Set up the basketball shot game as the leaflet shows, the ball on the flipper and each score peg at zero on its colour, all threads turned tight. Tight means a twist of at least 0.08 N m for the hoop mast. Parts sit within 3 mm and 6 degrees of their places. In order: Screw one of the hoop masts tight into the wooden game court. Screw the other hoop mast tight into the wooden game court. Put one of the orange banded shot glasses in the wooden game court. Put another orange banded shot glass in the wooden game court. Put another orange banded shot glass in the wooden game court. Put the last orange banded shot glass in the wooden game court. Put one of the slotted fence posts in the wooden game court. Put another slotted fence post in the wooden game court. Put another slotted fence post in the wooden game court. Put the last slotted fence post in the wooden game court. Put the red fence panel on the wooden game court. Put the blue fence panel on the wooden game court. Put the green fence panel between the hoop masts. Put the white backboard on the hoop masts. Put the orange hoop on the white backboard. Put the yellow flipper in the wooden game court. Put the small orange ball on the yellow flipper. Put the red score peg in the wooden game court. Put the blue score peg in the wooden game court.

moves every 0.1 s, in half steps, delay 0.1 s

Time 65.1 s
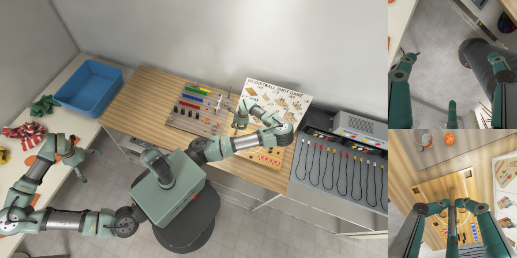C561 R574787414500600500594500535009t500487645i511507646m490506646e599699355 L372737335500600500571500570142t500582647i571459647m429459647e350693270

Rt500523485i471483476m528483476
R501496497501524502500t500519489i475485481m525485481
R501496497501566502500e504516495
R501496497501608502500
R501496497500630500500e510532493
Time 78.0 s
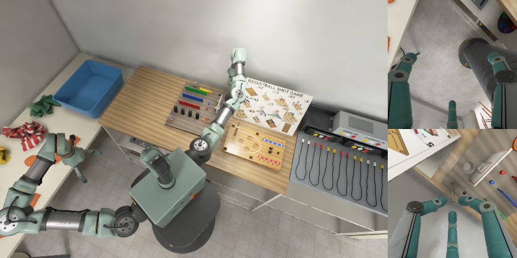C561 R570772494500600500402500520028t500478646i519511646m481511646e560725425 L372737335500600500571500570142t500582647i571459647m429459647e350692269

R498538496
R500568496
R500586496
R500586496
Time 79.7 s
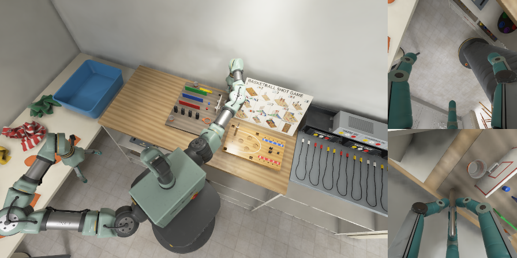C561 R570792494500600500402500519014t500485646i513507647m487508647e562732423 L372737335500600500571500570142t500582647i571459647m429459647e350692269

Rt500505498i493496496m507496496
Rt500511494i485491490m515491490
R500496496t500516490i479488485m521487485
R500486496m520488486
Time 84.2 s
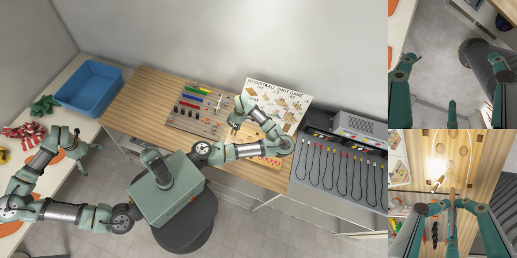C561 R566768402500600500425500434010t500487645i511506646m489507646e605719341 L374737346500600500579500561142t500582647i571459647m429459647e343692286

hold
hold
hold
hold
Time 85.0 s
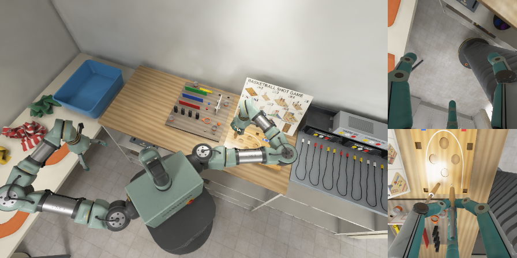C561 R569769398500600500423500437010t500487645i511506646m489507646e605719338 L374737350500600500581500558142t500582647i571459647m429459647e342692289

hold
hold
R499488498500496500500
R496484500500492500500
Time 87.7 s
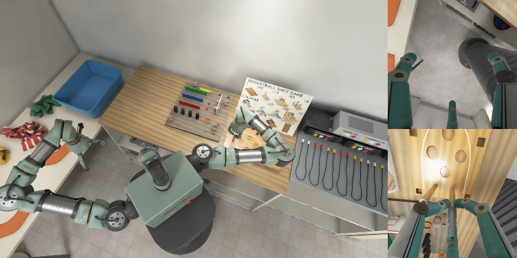C561 R568784400500600500430500428010t500487645i511506646m488507646e605724340 L374737350500600500581500558142t500582647i571459647m429459647e342692289

R499508498
R499506498
hold
hold
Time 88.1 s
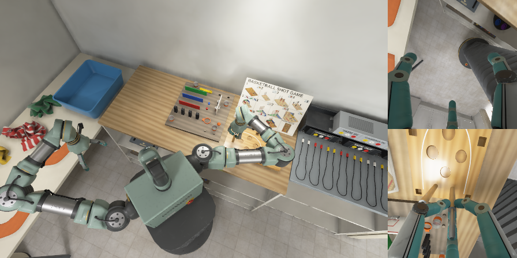C561 R568784400500600500430500428010t500487645i511506645m489506645e605725340 L374737350500600500581500558142t500582647i571459647m429459647e342692289

hold
R501498497
R501494497i482489488m520490487
R501492497
hold
R498496496
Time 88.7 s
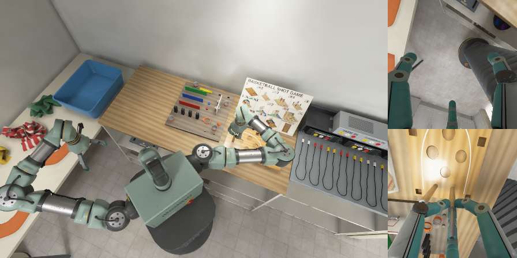C561 R568784400500600500430500428010t500487645i511506645m489507645e605724340 L374737350500600500581500558142t500582647i571459647m429459647e342692289

R498502496
R498506496
R498508496
hold
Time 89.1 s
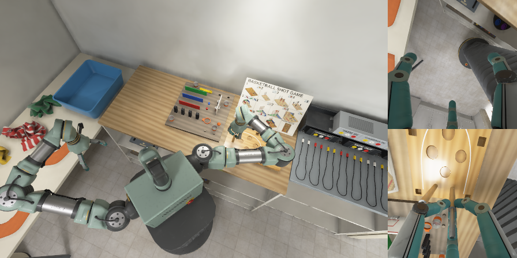C561 R568785400500600500430500428010t500487645i511506645m489507645e605724340 L374737350500600500581500558142t500582647i571459647m429459647e342692289

hold
hold
hold
R501502497
R501506497501506502500
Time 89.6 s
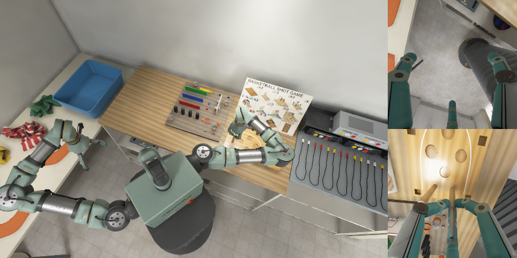C561 R568786400500600500430500428010t500487645i511506645m489507645e605725340 L374737350500600500581500558142t500582647i571459647m429459647e342692289

R501506497501538502500e499524498
R501502497503574501500
R502502499500602500500m518488488
R502502499500614500500e496544506
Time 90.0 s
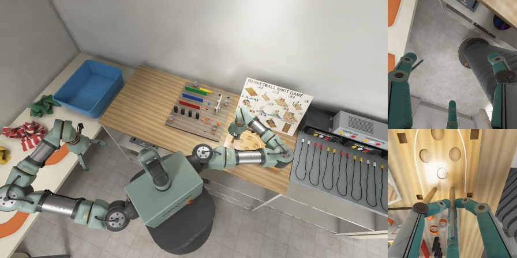C561 R568786400499600501415500448010t500487645i512506646m489507645e605727340 L374737350500600500581500558142t500582647i571459647m429459647e342692289

R502502499498616501500
R502502499500618500500
R502500499500616500500e497544504
R502500499500610500500
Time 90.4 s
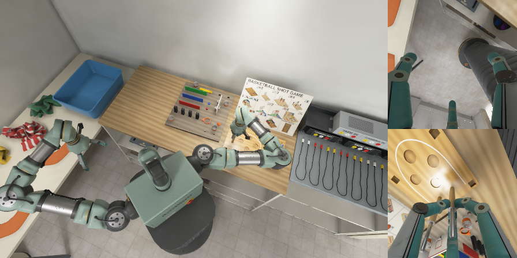C561 R568786400499600500401499512010t500487645i512506646m489507645e605734340 L374737350500600500581500558142t500582647i571459647m429459647e342692289

R502502499500580500500
hold
hold
hold
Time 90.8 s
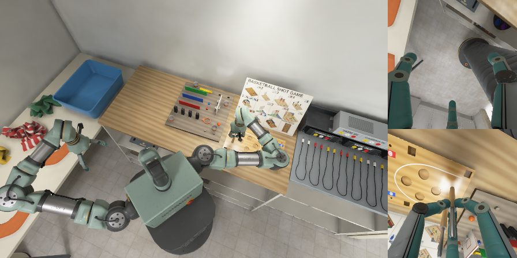C561 R568786400500600501415499552010t500487645i512506646m489507645e605739341 L374737350500600500581500558142t500582647i571459647m429459647e342692289

hold
Rt500508497i490495495m510494495
Rt500501500i499500500m501500500
Rt500498500i501501500m499501500
Rt500498500i502501500m498501500
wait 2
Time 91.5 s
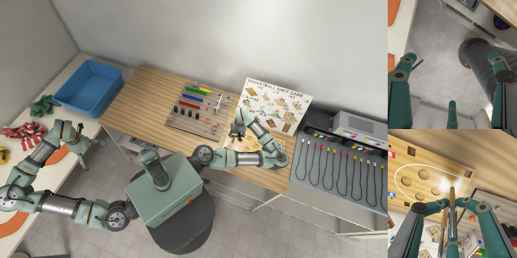C561 R568787400500600501415499552015t500484646i514507646m488508646e605739341 L374737350500600500581500558142t500582647i571459647m429459647e342692289

R501486497
R500464496
R498446496i499499499
R498440496
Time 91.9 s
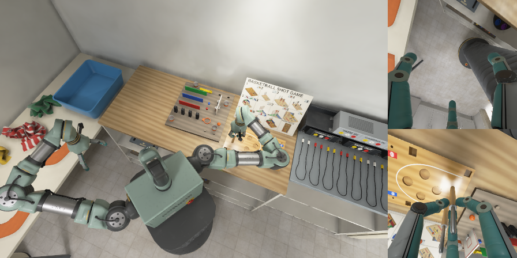C561 R568784400500600501415499552016t500484646i515507646m487508646e605739341 L374737350500600500581500558142t500582647i571459647m429459647e342692289

R499452498499476498500i499500500m499500500e504472512
R499470498499434498500t500499500i501501500m498501500e505468504
R499486498499394498500t500498501i501502501e502462504
R501496497500372500500i502502501m498501501e502454495
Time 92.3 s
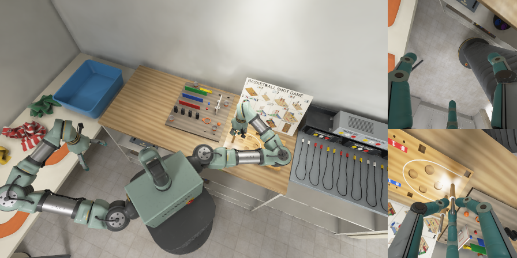C561 R568777400500600500406500534016t500484646i514507646m486508646e605734342 L374737350500600500581500558142t500582647i571459647m429459647e342692289

R501496497500364500500t500498501
R501498497500364500500t500499500e501454493
R498498496500364500500
R499498498500364500500e498464501
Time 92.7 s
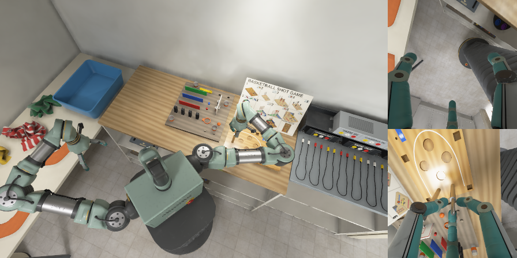C561 R568777400500600500409500458020t500482647i516509647m484509647e605725341 L374737350500600500581500558142t500582647i571459647m429459647e342692289

R501498497500362500500
R501498497500362500500e497464499
R500498496500364500500
R500496496500364500500
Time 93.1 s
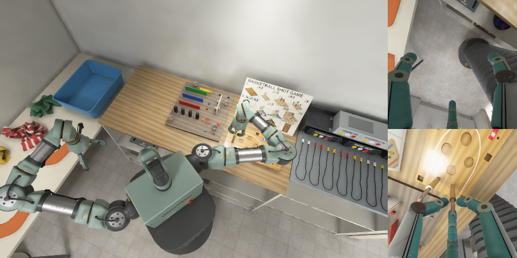C561 R568777400500600500477500403020t500482646i516509647m484509647e605717340 L374737350500600500581500558142t500582647i571459647m429459647e342692289

R500496496500364500500e496462500
R501496497501364502500
R499498498501364502500
R499498498500364500500e495466503
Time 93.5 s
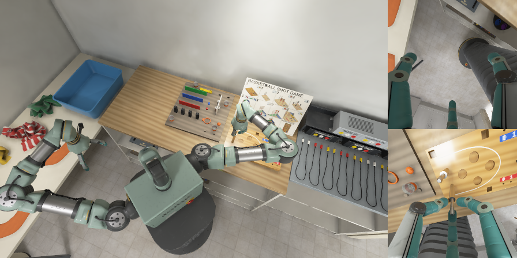C561 R568777400500600500545500411020t500482646i516509647m484509647e604712340 L374737350500600500581500558142t500582647i571459647m429459647e342692289

R498498496500362500500
R499496498500362500500e494472505
R501496497500362500500
R501496497500364500500
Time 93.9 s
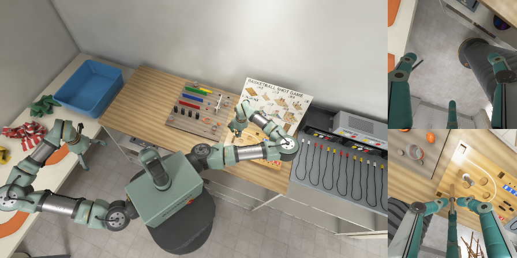C561 R568777400500600500595500470020t500482646i516509647m484509647e603706340 L374737350500600500581500558142t500582647i571459647m429459647e342692289

R500498496500364500500e493470504
R500498496500364500500
R501498497501364502500e493478504
R501498497500364500500
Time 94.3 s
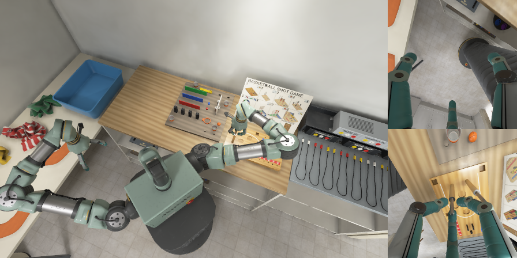C561 R568777400501600500588500547020t500482646i516509647m484509647e602701341 L374737350500600500581500558142t500582647i571459647m429459647e342692289

R499498498500364500500e492478506
R498498496500362500500
R499498498500386500500
R501496497500428500500
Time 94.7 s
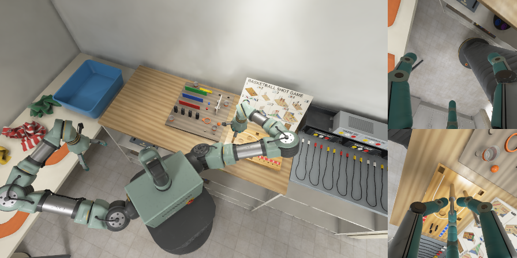C561 R568777400500600500520500598020t500482646i516509647m484509647e600695341 L374737350500600500581500558142t500582647i571459647m429459647e342692289

hold
hold
hold
hold
Rt500505500i496498500m504497500
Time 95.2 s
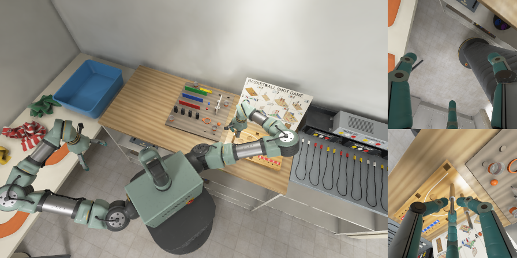C561 R568777400500600500506500600020t500482646i516509647m484509647e599694341 L374737350500600500581500558142t500582647i571459647m429459647e342692289

hold
Rt500505500i495498500m505497500
Rt500505500i495497500m505497500
Rt500505500i495497500m505497500
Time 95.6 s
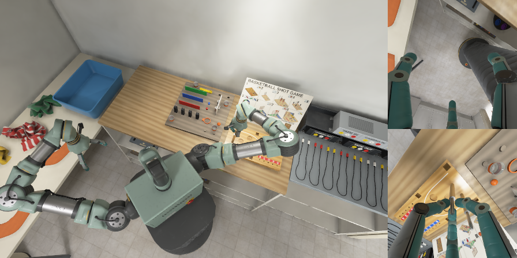C561 R568777400500600500506500600010t500488647i511507647m489506647e599694341 L374737350500600500581500558142t500582647i571459647m429459647e342692289

Rt500505500i495497500m505497500
Rt500499500i497498500m505497500
Rt500503498i496497497m504498497
Rt500509495i489494493m511494493
Rt500515492i483491488m516491488
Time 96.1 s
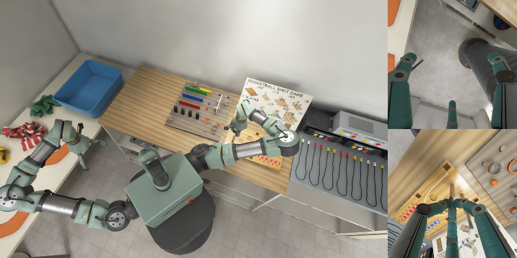C561 R568777400500600500506500600005t500488647i509505648m492504648e599694341 L374737350500600500581500558142t500582647i571459647m429459647e342692289

R498498496500524500500t500515492i482490488m517490488e506510499
R498496496500566500500
R499496498500606500500i483489488
R499496498500628500500e509524500
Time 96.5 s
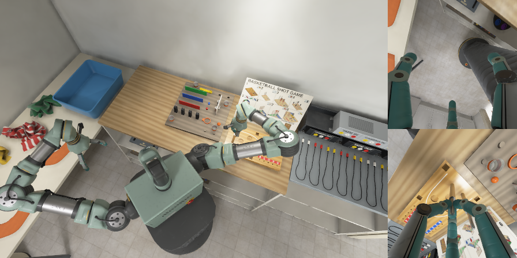C561 R568777400500600500527500596002t500490646i508505646m493504646e600696341 L374737350500600500581500558142t500582647i571459647m429459647e342692289

R499496498500636500500
R499496498502636499500e512534494
R499496498502636499500
R499496498502636499500
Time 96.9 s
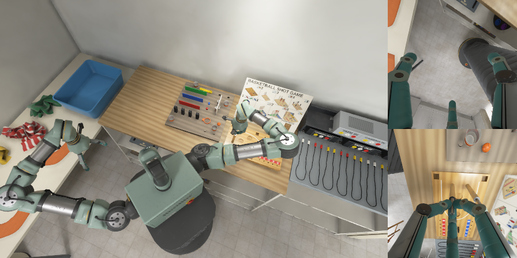C561 R568777400500600500587500550002t500490646i508505646m493504646e602701341 L374737350500600500581500558142t500582647i571459647m429459647e342692289

R499496498500636500500e510532497
R499496498500636500500
R500496500500636500500
R500496500502636499500e507532501
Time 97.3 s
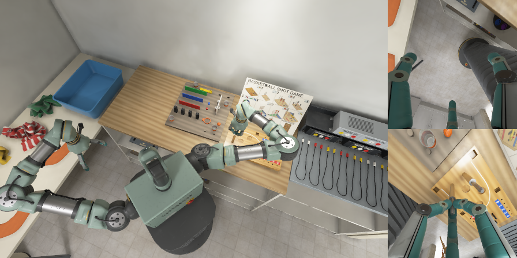C561 R568777399500600499596500473002t500490646i508505646m493504646e603706340 L374737350500600500581500558142t500582647i571459647m429459647e342692289

R500496500502638499500
R500496500502636499500e507538501
R502496499500636500500
R502496499500636500500e507542501
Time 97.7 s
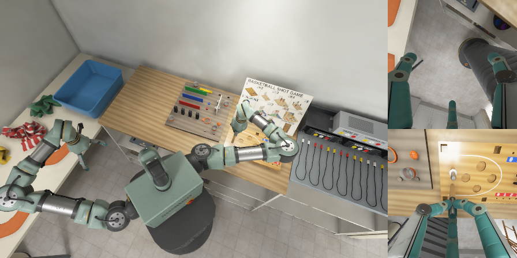C561 R568777399500600500556500417002t500490646i508505646m493505646e604710340 L374737350500600500581500558142t500582647i571459647m429459647e342692289

R502496499500636500500
R502496499502636499500
R502496499502636499500m516488488e503538505
R502496499500638500500
